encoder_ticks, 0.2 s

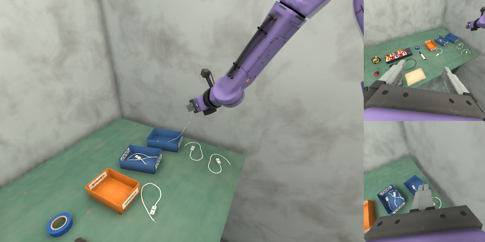R joints 164 26 -45 124 20 37 144, 367 -666 233, 35 -75 -57, -88 -46 7, 1. L joints 127 51 71 121 101 34 -15, 488 5 402, 40 -75 -52, -92 -36 -19, 94. Torso joints 778. Camera 516 -58 540, -16 -85 -51, -98 18 0
3918,2339,1531,3454,2276,2469,3683,1,3492,2630,2853,3420,3192,2433,1874,94,778

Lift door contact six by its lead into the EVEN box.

3918,2338,1531,3455,2276,2469,3684,4,3492,2630,2853,3420,3192,2433,1873,94,778
